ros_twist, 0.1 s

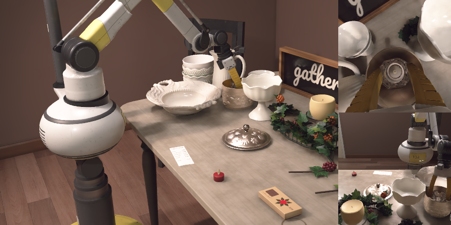R 739 20 83, 36 -13 -92, -35 -94 0, 66. Camera -337 -1812 867, 34 86 -39, 92 -39 -7

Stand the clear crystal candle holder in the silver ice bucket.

twist: {linear: {x: -0.001, y: -0.005, z: -0.054}, angular: {x: 0.00, y: 0.00, z: 0.00}}
gripper: {position: 0.054}
